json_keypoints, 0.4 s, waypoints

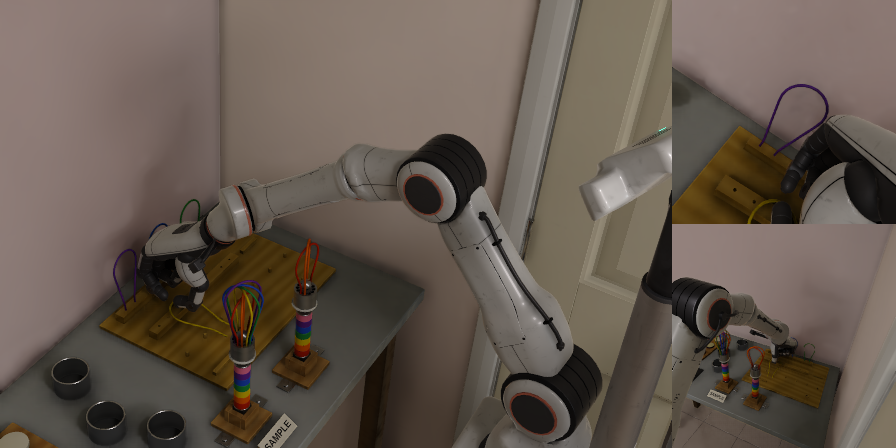R 763 -17 20, 0 5 -100, 100 -1 0, 3, tips 25 49 154, 26 84 157, 9 62 105, -14 57 94, -31 56 84. Base. Camera -148 1135 1395, 36 -69 -63, -86 -50 6
{"arm": {"points": [763.1, -23.0, 140.4, 751.8, -17.2, 20.5, 774.9, -17.4, 20.5], "thumb": [24.6, 48.8, 154.2], "index": [25.5, 84.4, 156.5], "middle": [9.0, 61.9, 105.5], "ring": [-13.8, 57.1, 93.7], "little": [-30.6, 55.5, 84.2]}, "base": [0.0, 0.0, 0.000]}

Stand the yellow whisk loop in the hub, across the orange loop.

{"arm": {"points": [762.8, -23.3, 137.3, 753.0, -17.6, 17.4, 773.0, -17.8, 17.4], "thumb": [24.6, 53.8, 154.2], "index": [26.5, 79.4, 156.5], "middle": [8.9, 62.0, 105.8], "ring": [-13.9, 57.2, 93.2], "little": [-30.2, 55.5, 84.2]}, "base": [0.1, 0.1, 0.000]}
